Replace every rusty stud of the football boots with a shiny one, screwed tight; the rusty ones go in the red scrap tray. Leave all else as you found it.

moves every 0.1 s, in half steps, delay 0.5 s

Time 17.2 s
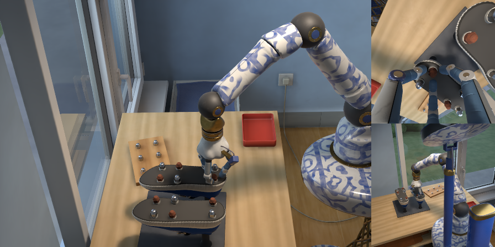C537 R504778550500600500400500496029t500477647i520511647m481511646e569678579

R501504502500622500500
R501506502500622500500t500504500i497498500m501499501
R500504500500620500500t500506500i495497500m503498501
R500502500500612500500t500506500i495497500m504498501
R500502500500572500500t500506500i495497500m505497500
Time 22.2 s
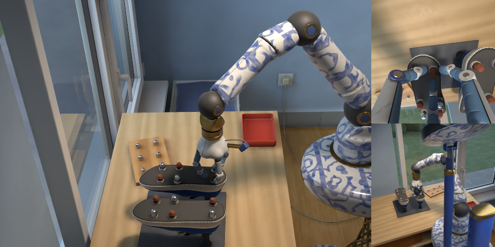C537 R503777550500600500426500432030t500477646i520511647m480512647e568679584

R500502500498618501500
R500504500498618501500
R501506502499620498500t500502500i497498500m503498500e501502484
R500506500499620498500t500505500i495497500m505497500
R500504500500602500500i495497500
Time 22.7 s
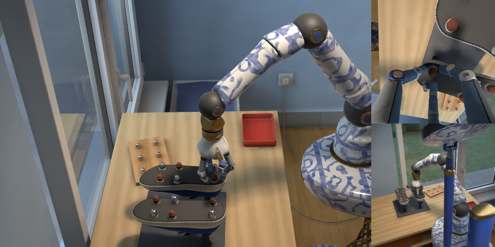C537 R504777550500600500411500546030t500477646i520511647m480512647e571677576

R502500499501522502500t500505500i495497499m505497499
R500498500501432502500t500505500
R499500503500390500500t500503499i495497498m505497498
R501500502500382500500t500507496i489494494m511494494
R501500502500380500500t500512493i484491490m517491490
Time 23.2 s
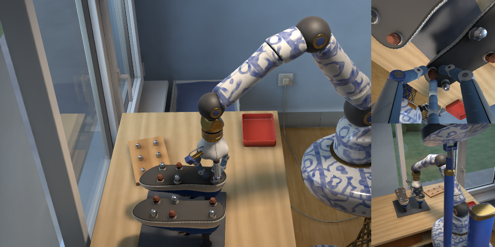C537 R503779550500600500489500599025t500479646i518510647m482511647e571678572

R500500500500380500500t500513493i484491490m517491490
R500498500500380500500t500512494
R501498502501380502500
R501498502501382502500e489504529
R501498502502382499500m515492491
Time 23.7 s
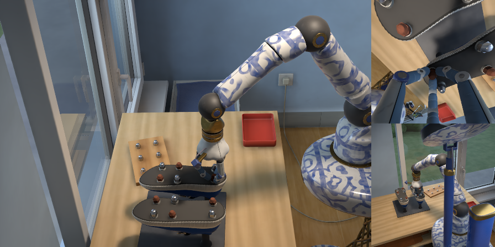C537 R504779550500600500445500584015t500484646i513507646m486507646e571678574

R499498503502380499500
R499498503500380500500
R499498503500380500500i483493490m514490491
R499498503500382500500
R499498503500380500500
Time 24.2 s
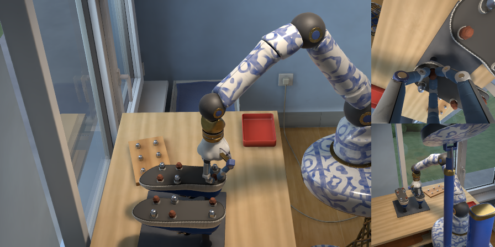C537 R504779550499600500402499478013t500485645i512506646m488507645e568679582

R499498503501382502500
R499496503501380502500
R499496503500380500500e486518535
R498496501500380500500
R498494501498382501500
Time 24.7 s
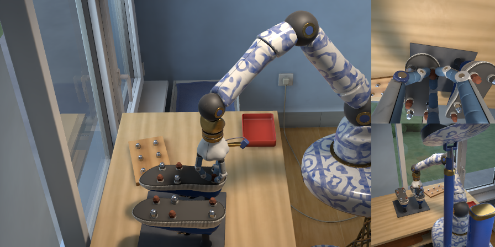C537 R504779550500600500476500403013t500485645i513506646m488508645e565681589

R498494501501380502500
R498494501501390502500
R498494501500428500500
hold
Rt500508496i486493493m512491493
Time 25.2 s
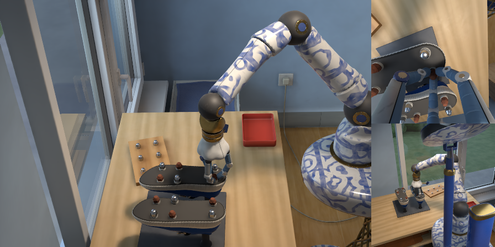C537 R504779550500600500568500427013t500486645i512507646m488508646e563684595

Rt500506497i489495494m509492494
R502496499
R502484504
R504472509500502500500
R514462529500512500500
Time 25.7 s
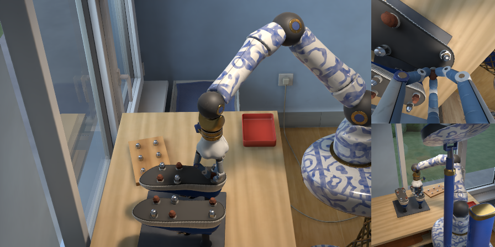C537 R503778550500600500600500494012t500486645i512507645m487508646e560688601

R524462551500526500500
R536474582500532500500e565462536
R545490605500532500500t500508496i488495494m511493494
R549506614500532500500
R549516614499532498500t500510496i487494493m513492493
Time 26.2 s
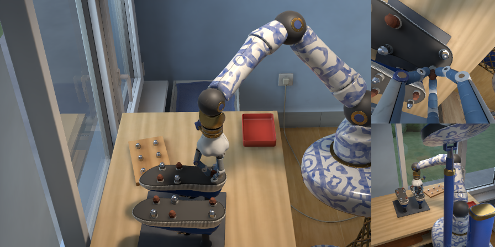C537 R504774552500600500600500492013t500484646i512506645m487507646e564685602

R549524614499532498500t500508496i489495494m511493494
R549528614502532499500
R551528613502532499500
R551530613502532499500t500509496i487494493m513491493
R549530614502532499500t500508496i488495494m511492494
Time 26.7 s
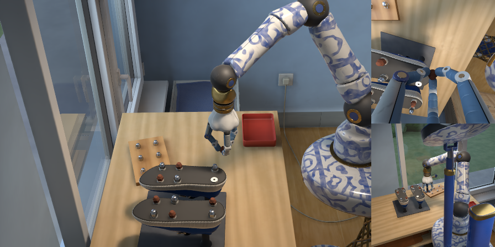C537 R515771576499600500593501463013t500485645i512506645m487507646e584675611

R549530614502532499500t500509496i487494493m512492493
R549530614500532500500t500511495i485493492m514491491
R548530612500532500500i484492491m515490490
R546528602502532499500
R541526591502532499500t500512494m515490491
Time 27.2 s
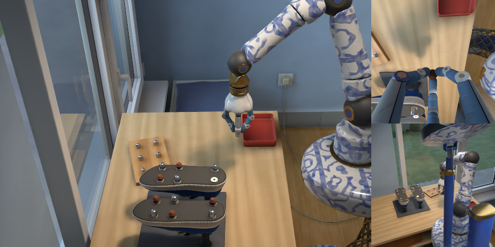C537 R529778606499600500578500438013t500485645i512506645m487507646e598672614

R530526570502532499500
R522526552502530499500
R512518530502520499500
R506510513t500508497i490496495m509493495
R502504504502502499500
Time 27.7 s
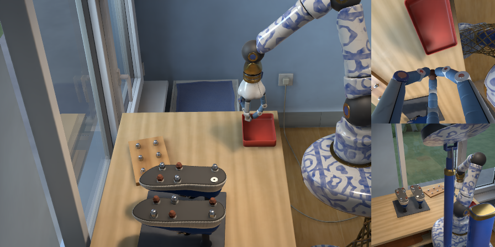C537 R541786635499600499556500417012t500485646i512506645m487507645e604674622

hold
Rt500508496m510493494
hold
R500504500
R498524501
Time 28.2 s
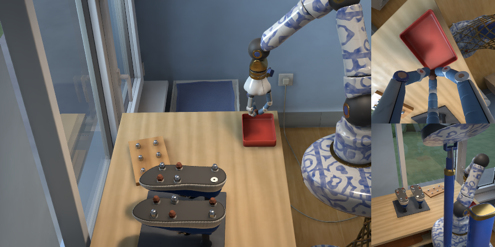C537 R546791645499600500540500408013t500485646i512506645m487507646e604676625

R498548501
R498570501
R498578501t500509495i488494494m512492493e468540544
R498574501t500511495i486493493m514491492
R500564500t500509496i489495494m511493494
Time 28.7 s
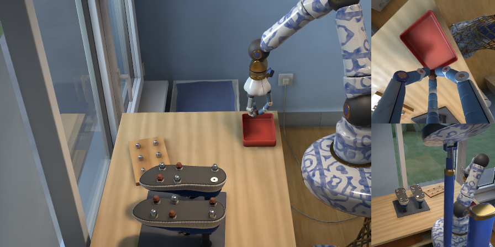C537 R546792645500600500540500408013t500484646i512506645m487507646e603677626

R500546500t500503499i496498498m504497498
R500532500t500499500i501500500m499500500
R500516500t500499500i501501500m499501500
Rt500498500i501501500m498501500
Rt500498500i502501500m498501500
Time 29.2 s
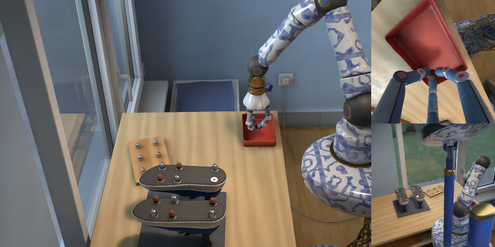C537 R545809645500600500540500408013t500485645i512506646m487507646e596684635

Rt500495500i505503500m496502500
Rt500496500i505504500m496503500
hold
hold
Rt500499500i501501500
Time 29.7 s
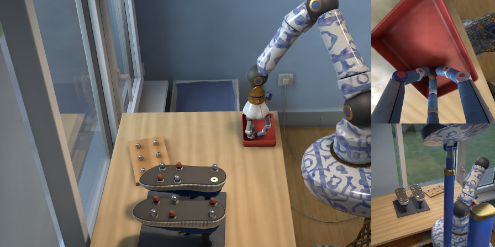C537 R545817645500600500540500408018t500482646i514507646m485508646e592688638

hold
hold
R500478500
R497456499500498500500
R481440493500488500500
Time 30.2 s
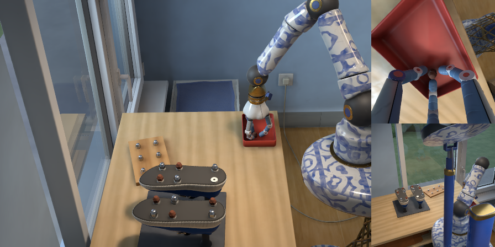C537 R545817645500600500540500408028t500477646i519511646m481511646e592688638

R459438488500478500500
R425458477499474498500
R396484467499472498500
R378500462498472501500
R376504461498472501500
R378504462501474502500
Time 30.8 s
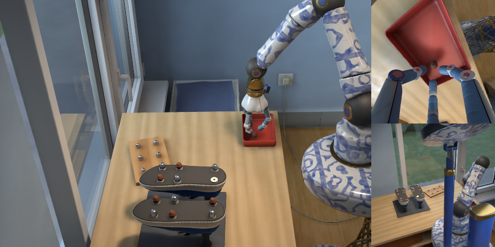C537 R541805644500600501548501412029t500477646i519511646m481511646e596684634

R378504462501474502500
R381504463501472502500
R379504464501472502500
R379504464501472502500
R379504464501472502500
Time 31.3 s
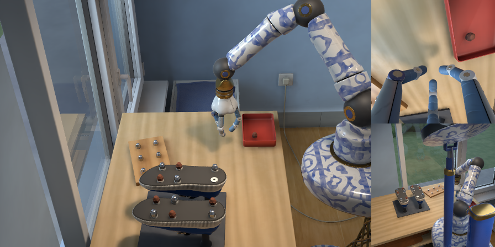C537 R514803636501600499567499425029t500477646i519511646m481511646e581692636

R389504466502472504500
R402504471502472504500
R424506478502474504500
R442510485501476502500
R465508492501482502500
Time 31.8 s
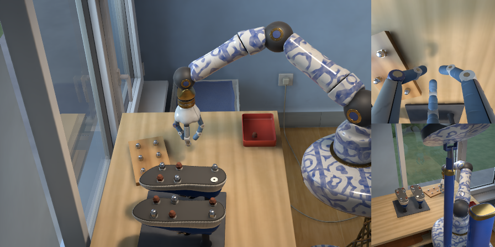C537 R478804625501600499585499447029t500477646i519511646m481511646e554714628

R485504496
R496500500
R498500501
hold
hold
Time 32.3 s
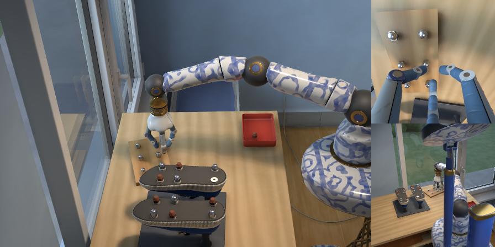C537 R460806620501600499594499466029t500477646i519511646m481511646e541731615

R500500500
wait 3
R495514504
R491530509501498502500
R488536508
R490528507t500502500i499499500m502499500
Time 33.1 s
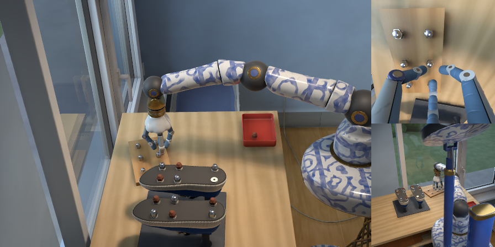C537 R459806619500600500595500468029t500477646i519511646m481511646e539734613

R494520505t500504500i497498500m504498500
R497514504
R500506500t500504500i497498500m504498500
Rt500504500i496498500m504498500
R500500500t500504500
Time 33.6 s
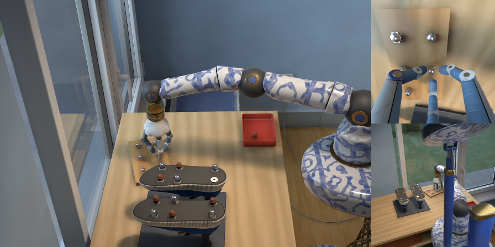C537 R457813621499600500595501469028t500477646i519511646m481511646e537741610

Rt500499500i499500500m501500500
Rt500504498i494497497m506496497
Rt500509496i488493494m512493493
Rt500513494i485491491m516491490
R506500499t500511495i486492492m514492492
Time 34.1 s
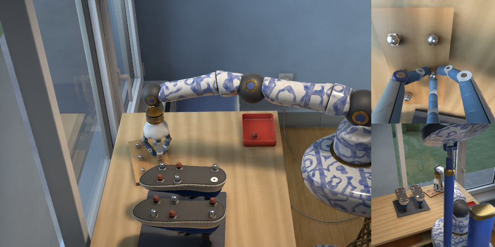C537 R456814621499600500595501469018t500483646i515509646m486508646e537743609

R514500496
R520498495
R526498494499500498500
R530498493
R532498492e522466534
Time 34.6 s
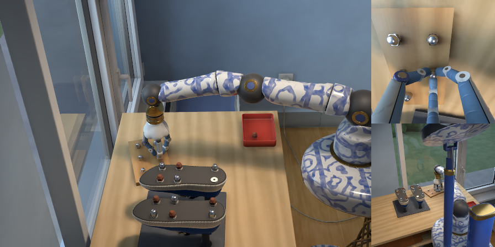C537 R457815621499600500595501469012t500485645i512507645m488507645e537742610

R533498491
R533498491
R533498491
R534498493
R532498494
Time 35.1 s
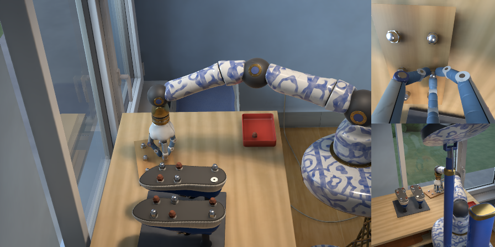C537 R462815620500600500595500469012t500485646i512507645m488507645e541733617

R530498493
R527498492
R525498493
R523498493
R518500496
